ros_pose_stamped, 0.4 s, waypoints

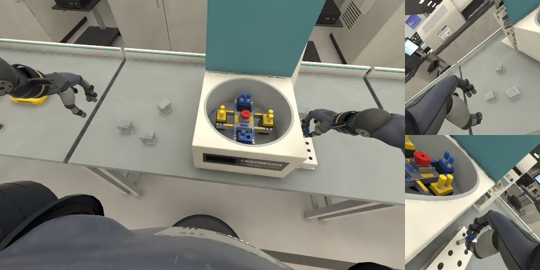R 543 -297 121, 0 -1 -100, 94 34 0, 8, tips 15 34 123, 24 57 125, 6 57 125, -10 40 59, -21 40 54. L 380 420 279, 0 0 -100, -99 -15 0, 44, tips 15 -17 124, 24 -76 126, 7 -76 125, -10 -40 66, -21 -39 59. Base. Camera 117 14 665, 51 11 -85, 21 -98 0
right_pose: {position: {x: 0.5430, y: -0.2972, z: 0.1215}, orientation: {x: 0.576, y: 0.817, z: -0.003, w: 0.001}}
right_gripper: {position: 0.0082}
right_thumb: {thumb_x: 0.0155, thumb_y: 0.0341, thumb_z: 0.1235}
right_index: {index_x: 0.0241, index_y: 0.0573, index_z: 0.1247}
right_middle: {middle_x: 0.0065, middle_y: 0.0573, middle_z: 0.1250}
right_ring: {ring_x: -0.0096, ring_y: 0.0403, ring_z: 0.0590}
right_little: {little_x: -0.0212, little_y: 0.0399, little_z: 0.0535}
left_pose: {position: {x: 0.3803, y: 0.4196, z: 0.2787}, orientation: {x: -0.758, y: 0.652, z: 0.000, w: 0.003}}
left_gripper: {position: 0.0435}
left_thumb: {thumb_x: 0.0146, thumb_y: -0.0174, thumb_z: 0.1242}
left_index: {index_x: 0.0239, index_y: -0.0759, index_z: 0.1256}
left_middle: {middle_x: 0.0067, middle_y: -0.0759, middle_z: 0.1252}
left_ring: {ring_x: -0.0099, ring_y: -0.0401, ring_z: 0.0660}
left_little: {little_x: -0.0214, little_y: -0.0390, little_z: 0.0595}
base: {forward: 0.0000, left: 0.0000, turn_left: 0.000}

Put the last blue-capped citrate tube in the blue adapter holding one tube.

right_pose: {position: {x: 0.5419, y: -0.2962, z: 0.1944}, orientation: {x: 0.572, y: 0.820, z: 0.000, w: -0.002}}
right_gripper: {position: 0.0000}
right_thumb: {thumb_x: 0.0156, thumb_y: 0.0415, thumb_z: 0.1213}
right_index: {index_x: 0.0233, index_y: 0.0540, index_z: 0.1237}
right_middle: {middle_x: 0.0063, middle_y: 0.0514, middle_z: 0.1228}
right_ring: {ring_x: -0.0096, ring_y: 0.0411, ring_z: 0.0576}
right_little: {little_x: -0.0212, little_y: 0.0409, little_z: 0.0515}
left_pose: {position: {x: 0.3803, y: 0.4197, z: 0.2786}, orientation: {x: -0.756, y: 0.654, z: -0.001, w: 0.001}}
left_gripper: {position: 0.0434}
left_thumb: {thumb_x: 0.0147, thumb_y: -0.0175, thumb_z: 0.1242}
left_index: {index_x: 0.0239, index_y: -0.0760, index_z: 0.1259}
left_middle: {middle_x: 0.0066, middle_y: -0.0752, middle_z: 0.1255}
left_ring: {ring_x: -0.0099, ring_y: -0.0401, ring_z: 0.0657}
left_little: {little_x: -0.0207, little_y: -0.0392, little_z: 0.0590}
base: {forward: -0.0003, left: 0.0000, turn_left: -0.001}
